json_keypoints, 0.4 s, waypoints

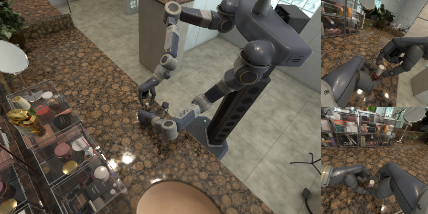R 495 192 69, -5 44 -90, 99 12 0, 13, tips 15 27 124, 15 66 125, 6 43 74, -10 40 66, -22 39 60. L 494 201 25, -4 -83 -56, -100 5 -1, 11, tips 15 -29 124, 15 -65 125, 7 -45 63, -10 -43 56, -22 -42 51. Camera 486 788 787, -7 -62 -78, -100 1 8
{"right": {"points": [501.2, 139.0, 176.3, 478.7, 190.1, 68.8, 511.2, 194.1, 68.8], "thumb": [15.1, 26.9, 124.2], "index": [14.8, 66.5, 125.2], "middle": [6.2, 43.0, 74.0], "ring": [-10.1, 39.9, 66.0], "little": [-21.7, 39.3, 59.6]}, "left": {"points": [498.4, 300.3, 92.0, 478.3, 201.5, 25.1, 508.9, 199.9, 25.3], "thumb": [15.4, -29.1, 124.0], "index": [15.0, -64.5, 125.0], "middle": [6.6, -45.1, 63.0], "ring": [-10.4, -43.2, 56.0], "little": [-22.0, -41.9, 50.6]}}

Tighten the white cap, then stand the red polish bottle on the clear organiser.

{"right": {"points": [522.9, 154.7, 180.6, 483.8, 185.9, 70.3, 512.5, 203.8, 70.4], "thumb": [15.3, 26.3, 124.2], "index": [15.1, 66.8, 125.2], "middle": [6.7, 43.7, 73.1], "ring": [-10.3, 40.1, 65.4], "little": [-21.1, 39.0, 59.6]}, "left": {"points": [498.5, 300.8, 89.7, 482.8, 201.9, 22.8, 502.8, 200.7, 22.8], "thumb": [16.7, -58.2, 113.0], "index": [20.6, -35.5, 113.0], "middle": [6.5, -45.1, 63.0], "ring": [-9.7, -42.7, 55.9], "little": [-21.6, -41.9, 50.5]}}
